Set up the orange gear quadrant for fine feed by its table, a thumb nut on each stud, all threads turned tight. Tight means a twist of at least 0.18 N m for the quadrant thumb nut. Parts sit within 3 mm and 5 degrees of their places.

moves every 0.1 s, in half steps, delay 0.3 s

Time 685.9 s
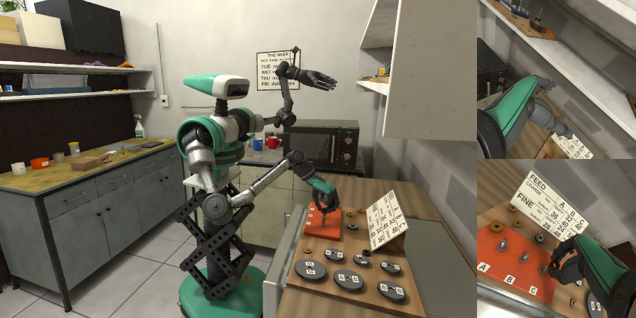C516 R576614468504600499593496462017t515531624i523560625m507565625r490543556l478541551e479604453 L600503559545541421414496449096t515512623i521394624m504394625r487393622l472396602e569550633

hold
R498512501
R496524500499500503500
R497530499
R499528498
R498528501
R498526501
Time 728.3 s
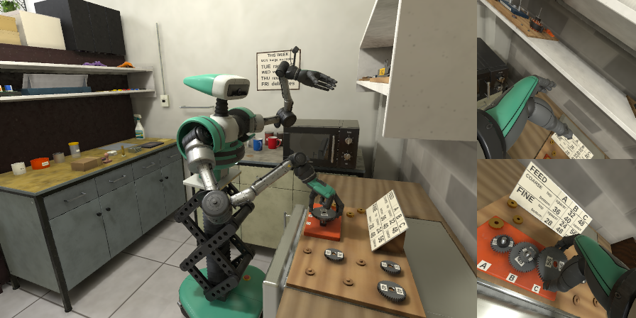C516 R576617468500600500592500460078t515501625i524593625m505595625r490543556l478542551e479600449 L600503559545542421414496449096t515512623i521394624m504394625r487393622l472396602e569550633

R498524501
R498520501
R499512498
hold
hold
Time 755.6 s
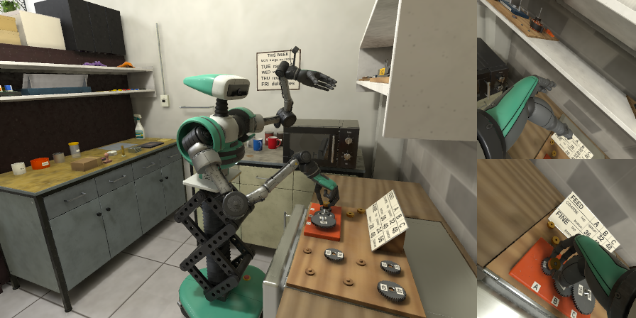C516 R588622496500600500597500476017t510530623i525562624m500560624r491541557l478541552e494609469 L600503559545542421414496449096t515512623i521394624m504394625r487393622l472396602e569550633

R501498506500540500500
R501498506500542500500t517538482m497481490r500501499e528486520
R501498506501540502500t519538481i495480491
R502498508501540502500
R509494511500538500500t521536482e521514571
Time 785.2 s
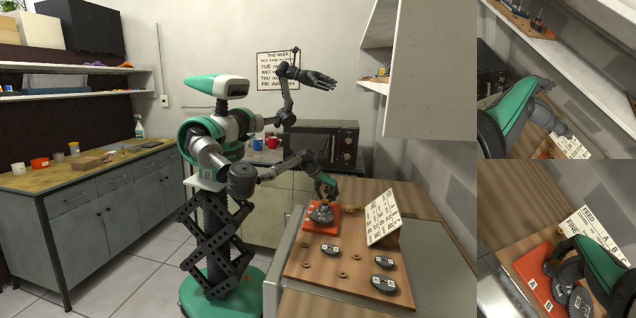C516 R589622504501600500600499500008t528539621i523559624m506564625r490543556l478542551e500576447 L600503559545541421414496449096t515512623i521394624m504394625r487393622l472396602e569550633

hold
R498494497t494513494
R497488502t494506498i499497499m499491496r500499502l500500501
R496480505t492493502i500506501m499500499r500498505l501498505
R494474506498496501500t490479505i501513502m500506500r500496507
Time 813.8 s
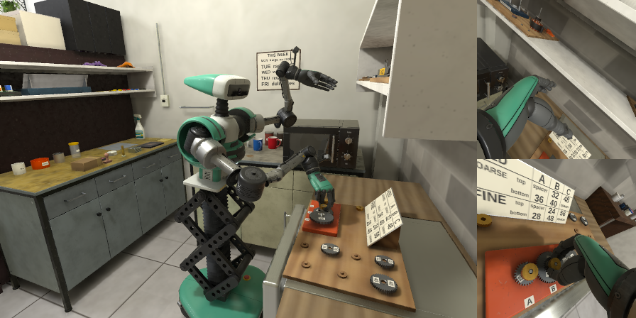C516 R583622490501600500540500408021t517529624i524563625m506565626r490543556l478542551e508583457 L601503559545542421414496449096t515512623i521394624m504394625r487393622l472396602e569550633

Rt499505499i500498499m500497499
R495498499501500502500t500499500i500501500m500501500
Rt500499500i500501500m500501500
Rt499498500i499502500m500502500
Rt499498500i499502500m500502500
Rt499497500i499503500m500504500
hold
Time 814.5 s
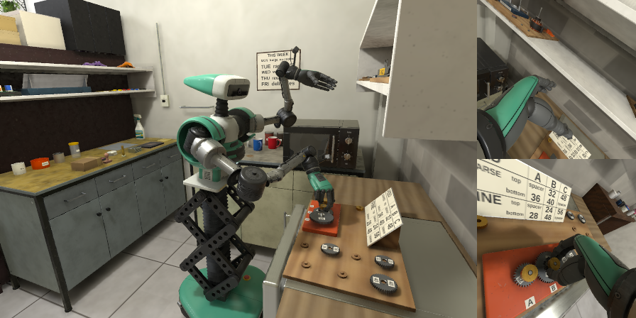C516 R583622489500600500538499407025t518527625i524566626m506567626r490543556l478542551e508583457 L600503559545542421414496449096t515512623i521394624m504394625r487393622l472396602e569550633

Ri500502500r500499501l500500501
Rt499500500r500498504
Rm500499499r500499503l501498505
Rr500499506l500499503
Rt499500500r500499505l501497504
Rr500500504l501498503
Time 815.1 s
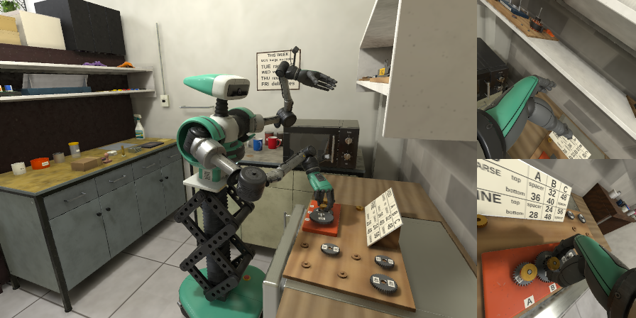C516 R583622489500600500538500408032t517523625i523570626m507571626r490542557l478542552e508583457 L600503559545542421414496449096t515512623i521394624m504394625r487393622l472396602e569550633

Rr500500502l501499503
R500500500500492500500r500500502
R500500500500452500500e474484464
R499500498501410502500l500500501
R497500499501386502500r500500501
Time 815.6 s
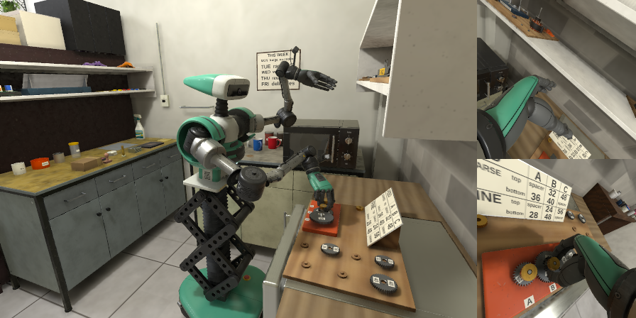C516 R583622489500600500538500408031t515524625i524570626m506570625r490541564l479538558e508583457 L600503559545542421414496449096t515512623i521394624m504394625r487393622l472396602e569550633

R497500499503382501500e421476433
R498500501503380501500
R498498501502382499500
R498498501503390498500e462470471
R500498500504398500500
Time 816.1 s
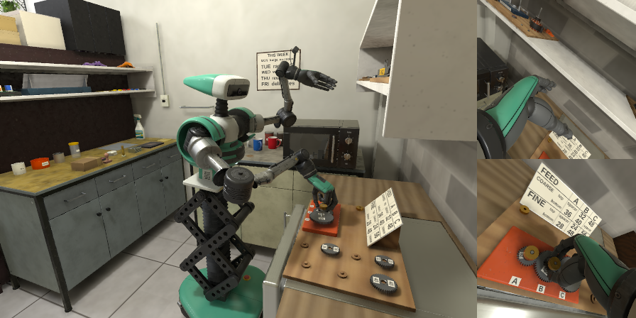C516 R583622489499600500591501458031t515524625i524570626m507570625r490541566l479539559e495578444 L600503559545541421414496449096t515512623i521394624m504394625r487393622l472396602e569550633

R500498500504402500500
R502496499503404498500
R502496499503412498500t500504500i500497500m500497500
R501498502502442499500t500506500i500494500m500495500
Rm500495500
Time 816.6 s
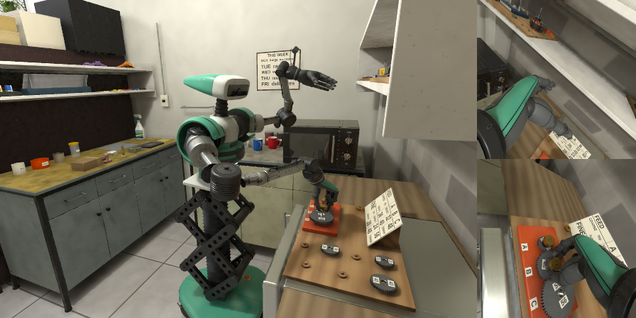C516 R582622490499600499586502551032t515524625i524570626m507570625r490541566l479539559e488573438 L600503559545542421414496449096t515512623i521394624m504394625r487393622l472396602e569550633

R498500501500496500500t500501500i500494500m500495500
Rt500502500i500499500m500499500
Rt500509498i500496499m500496499r500500499
Rt501517495i499494498m499493497r500500497l501501498
Rt502521493i499492497m499491496
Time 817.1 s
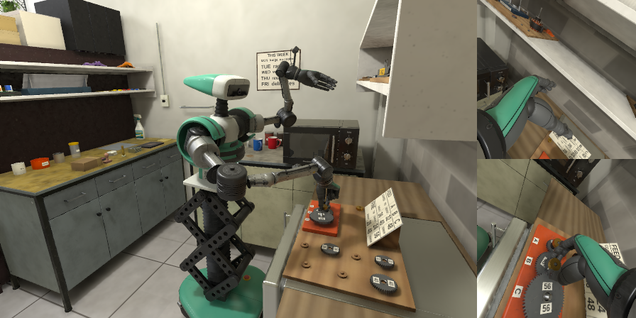C516 R583622490500600500558500582024t515526625i524565626m507566626r490541566l479539559e492574440 L600503559545542421414496449096t515512623i521394624m504394625r487393622l472396602e569550633

R500500500500506500500t501520494r500500497l501500497
R500500500500534500500t501520494i499491497m500489496r500500497l500500497
R500500500498564501500e473484481
R500500500498582501500i498492498r500500497l500500498
R499500498500586500500r500500497l500501498
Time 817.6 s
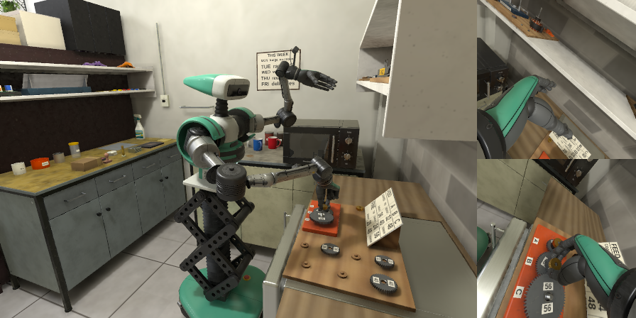C516 R583622489500600500561500579021t516529624i524563625m506565625r490541563l479539556e492574440 L600503559545542421414496449096t515512623i521394624m504394625r487393622l472396602e569550633

R499500498499586498500
R501500497499586498500t501519494r500501497l500501498
R501500497500586500500
R501500497500586500500
R501500497498586501500i498490497r499501499l500501499
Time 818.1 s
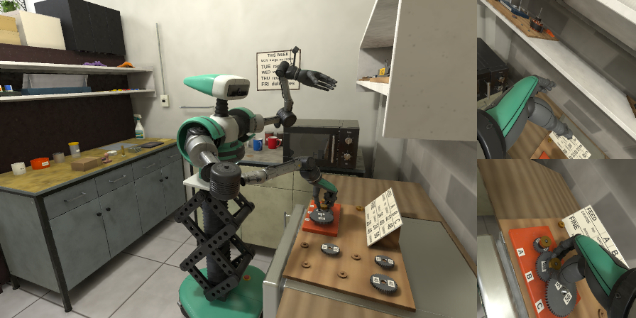C516 R583622490500600500598500519021t516529624i524563625m506566626r490541559l479540553e487572437 L600503559545542421414496449096t515512623i521394624m504394625r487393622l472396602e569550633

R498500497498586501500e552512537
R498500497498584501500
R498500497498584501500
R498500497498586501500
R496498498498580501500e552512553
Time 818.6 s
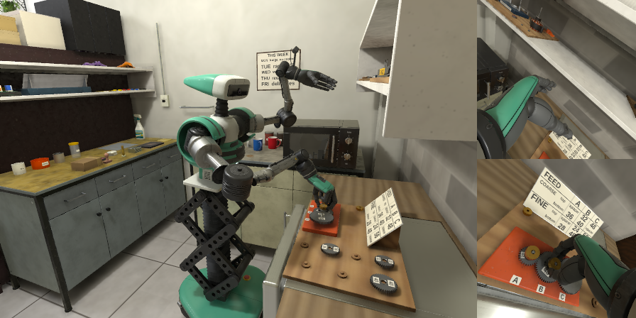C516 R583622490500600501584500446021t516529624i524563626m506566626r490542556l478541551e496576444 L600503559545542421414496449096t515512623i521394624m504394625r487393622l472396602e569550633

R495498496498552501500
R494500497
hold
hold
Rt502510498i499496499m500494498
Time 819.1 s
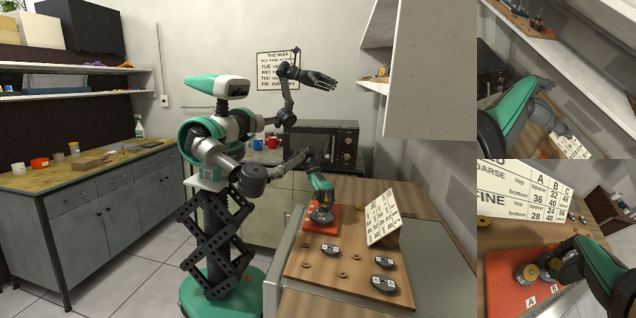C516 R584622490501600500539499408021t513529624i524562625m507566626r490542556l478541551e509580456 L601503559545542421414496449096t515512623i521394624m504394625r487393622l472396602e569550633

Rt499500500i499500500m500499500
Rt500499500i500501500m500501500
Rt500499500i500501500m500502500
Rt499499500i500501500m500503500
Rt499498500i499501500m500503500
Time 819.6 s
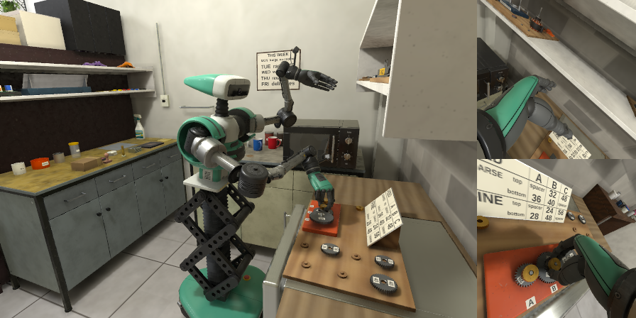C516 R583622490501600499539499408023t514528625i524564626m507567626r490542556l478541551e509580456 L601503559545542421414496449096t515512623i521394624m504394625r487393622l472396602e569550633

Rt500497499i499505499r500499503l500499501
Rt501498499l501498505
Rm500500499r501497505l500499504
R500498500t501500500i500501500r500499506l500499503
Ri500499500l500500502
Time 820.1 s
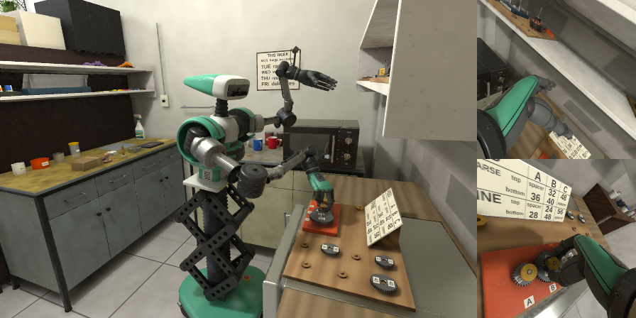C516 R583622489500600500539500408031t513524624i524569625m507570626r490541558l478541552e509580456 L600503559545542421414496449096t515512623i521394624m504394625r487393622l472396602e569550633

Rr500501503
Rr500500502l501500502
Rr500500502
Rl500500502
R500500500500476500500l500500502
R500500500501432502500
R499500498501400502500e435478434
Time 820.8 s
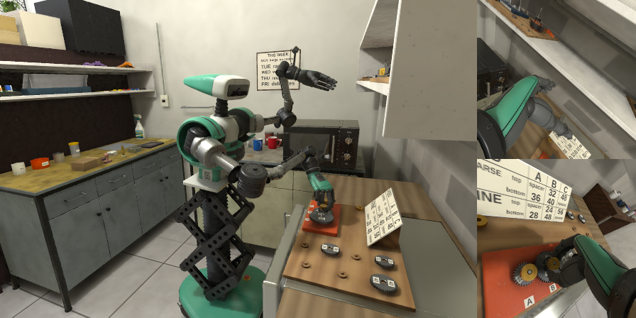C516 R583622489500600500539500408031t514524624i524570625m507570625r490540566l479539558e509580456 L600503559545542421414496449096t515512623i521394624m504394625r487393622l472396602e569550633

R497500499503388501500
R497500499502386499500
R498500501502384499500e432476452
R498498501503388501500
R500496500504396500500e470470476
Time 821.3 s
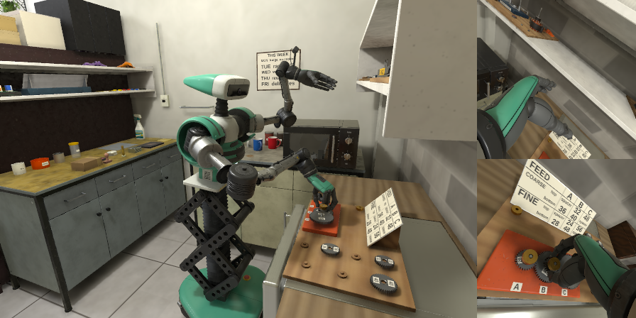C516 R583622489499600500585501447031t514524624i524570625m507570625r490540566l478539560e498576445 L600503559545541421414496449096t515512623i521394624m504394625r487393622l472396602e569550633

R502496499503412498500t501503500i500498500m499497500
R502498499503446498500t501504500i500496500m499495500
Rt500504500m500495500
Rt500504500i500496500m500495500
Rt500499500i500496500m500501500
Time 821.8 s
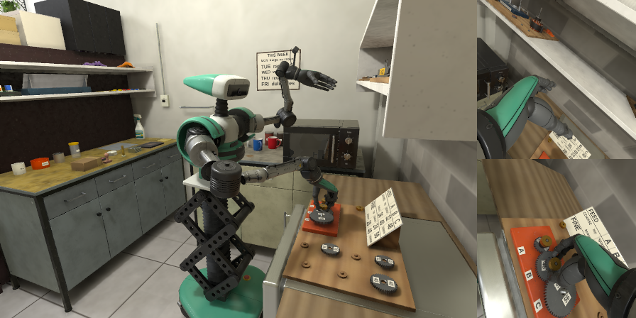C516 R583622490499600499593501537030t515524624i524569625m507570625r490540566l478539560e488570437 L600503559545542421414496449096t515512623i521394624m504394625r487393622l472396602e569550633

Ri500496500
Rt500505499i500499500m500496499
Rt501512498i499496499m500493498r500500497l501500498
R499500498500504500500
R499500498500524500500t501512497i499495498m500493498r500500497l501500497
R500500500498542501500t501512497i499494498m500492497r500500497
R500500500497552499500r500500497l500500498
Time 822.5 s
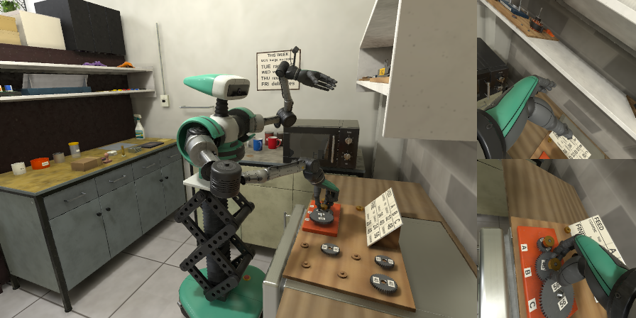C516 R583622490500600500589500545023t515527624i524564626m506566626r490540566l479539559e488570437 L600503559545542421414496449096t515512623i521394624m504394625r487393622l472396602e569550633

R499500498499550498500t503513497r500500497l500500498
R499500498500532500500t504514496m499491497r500500497l500500498
R499500498500512500500t506516495i499493498m499490496l500501498
Rt507517495m499489496r500501497l500501498
Rl500501498
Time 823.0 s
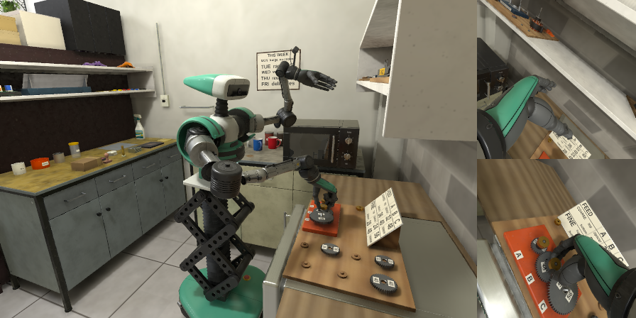C516 R583622490500600500599500517022t512528624i524564625m507566626r490540561l479540556e488571438 L600503559545542421414496449096t515512623i521394624m504394625r487393622l472396602e569550633

R502498499500504500500t508516495i498492498l500501498
R502498499500518500500r500501499e508494502
R500498500500528500500
R500500500500522500500
Rt509517495r499501499
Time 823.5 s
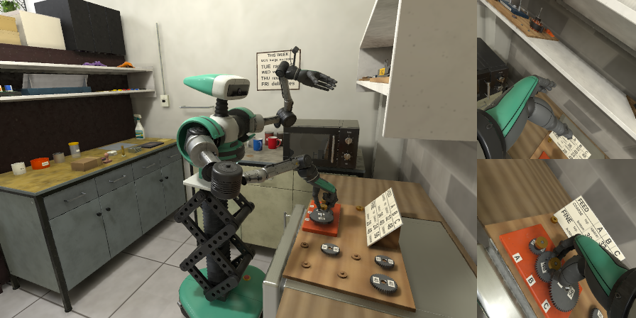C516 R583622490500600500600500508021t512529624i524563625m506566625r490541557l478541552e488571438 L600503559545542421414496449096t515512623i521394624m504394625r487393622l472396602e569550633

R499498498
hold
hold
R499500498498516501500
R499500498498530501500
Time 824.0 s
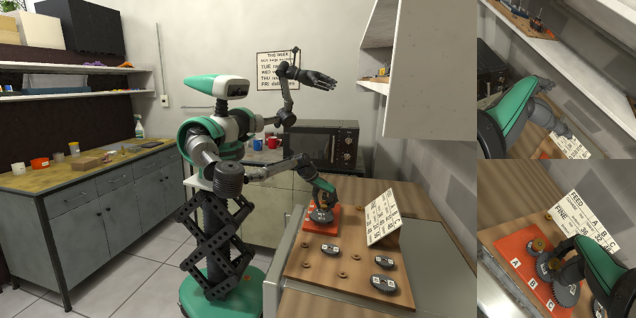C516 R583622490500600500600500494021t512528624i524563625m506566625r490542556l478541551e490571438 L600503559545541421414496449096t515512623i521394624m504394625r487393622l472396602e569550633

R499500498500524500500
Rt510518495r500501499
hold
Rt503516495
Rt500516495
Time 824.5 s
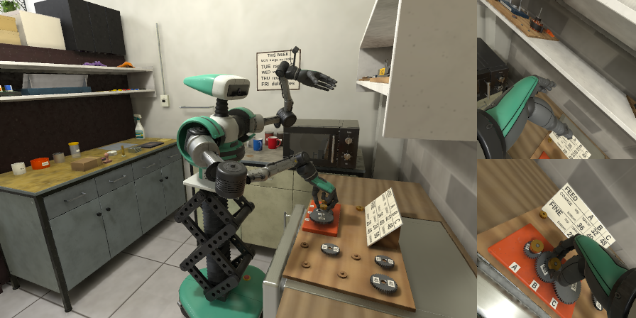C516 R583622490500600500598500482021t514528624i524563625m506566625r490542556l478541551e492572440 L600503559545541421414496449096t515512623i521394624m504394625r487393622l472396602e569550633

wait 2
Rt500508498i499497499m500494498
Rt501500500i501500500m500499500
Rt500499500i500501500m500501500
Rt500498500i500502500m500501500
R499500498t500498500i499502500m500502500
Rt500498500i499502500m500503500
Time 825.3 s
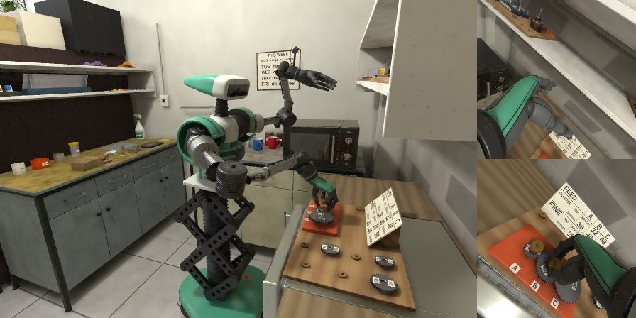C516 R583622490500600500598500481021t519529624i525563625m506567626r490543556l478541551e492572440 L600503559545541421414496449096t515512623i521394624m504394625r487393622l472396602e569550633

Rt500497500i499502500
Rt500499500
hold
Rt498500500i500501500r500498503l500499503
Rt497499500i500501500r500498506
Rt497499500i500501500m500499499r500499504l501497504
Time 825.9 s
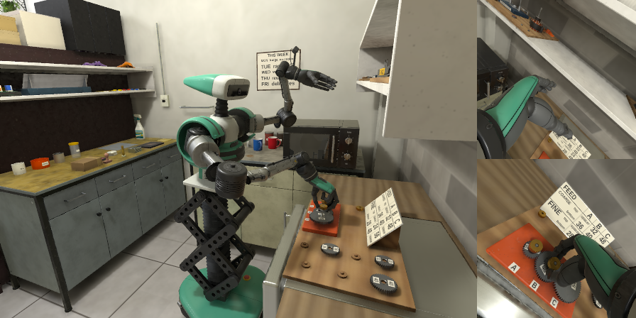C516 R583622489500600500598500480029t519525624i524568626m506570626r490543556l478541551e492572440 L600503559545542421414496449096t515512623i521394624m504394625r487393622l472396602e569550633

Rt498499500i500501500r500501505l501499504
Rr500500505l501499504
Rt499499500
R500498500500476500500l500500502
R498498501501434502500
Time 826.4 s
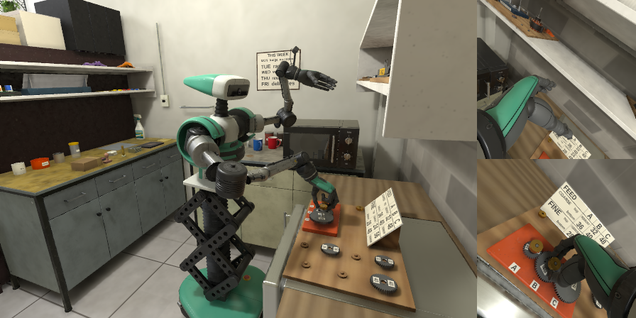C516 R583622490500600500598500481030t516524624i524569626m506570625r490541562l479539556e492572440 L600503559545542421414496449096t515512623i521394624m504394625r487393622l472396602e569550633

R499498498500422500500t499504500i500494500m500496500r500500501l500500501e476474484
R501500497501452497500
Rt500504500i500494500m500496500
R498502501t500499500i500499500m501500500
Rt501507499i499496499m500497499r500500499l501500499
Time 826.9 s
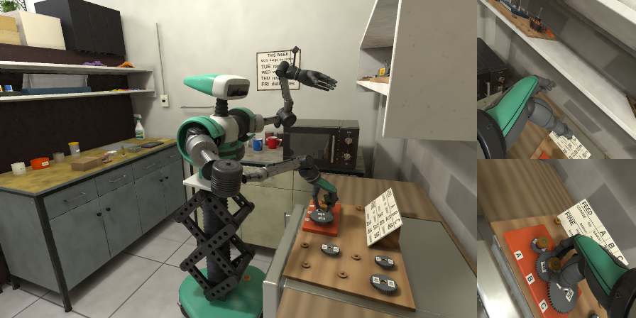C516 R583622489500600499598500520027t515526624i524567626m506568625r490541566l478539559e488570437 L600503559545542421414496449096t515512623i521394624m504394625r487393622l472396602e569550633

Rt502516495i498492497m500493497r500500497l501500497
Rt502522493i498488496m499489496
Rr500500497l501500497
R500498500500510500500i499487496m500489496r500500497l501501497
R500498500500528500500
